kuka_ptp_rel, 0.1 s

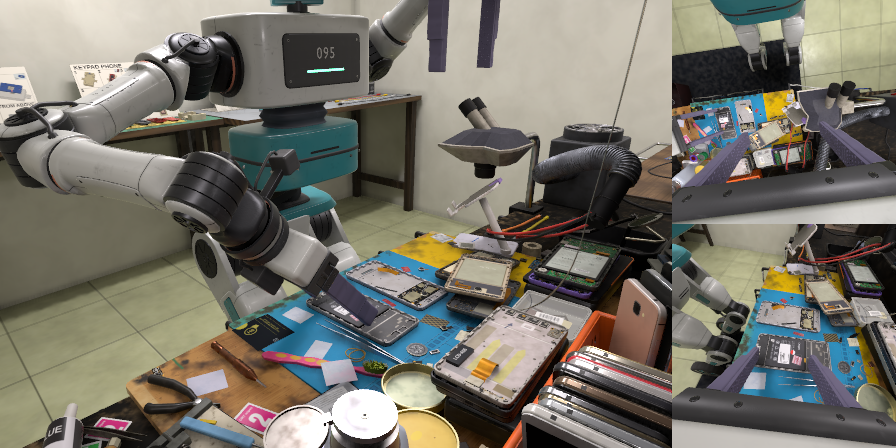R joints 50 65 -53 86 -64 80 -79, 456 -280 27, -2 67 -74, 100 2 -2, 91. L joints 132 9 -104 72 -48 97 -119, 440 18 316, 0 0 -100, 0 100 0, 128. Torso joints 253. Camera 843 -653 341, -67 65 -36, 70 71 -3

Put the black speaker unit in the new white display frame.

R: PTP_REL {A1 -0.30, A2 0.37, A3 0.04, A4 0.38, A5 0.15, A6 -0.21, A7 -0.09}
L: PTP_REL {A1 0.03, A2 0.01, A3 0.01, A4 0.05, A5 0.01, A6 -0.01, A7 0.03}
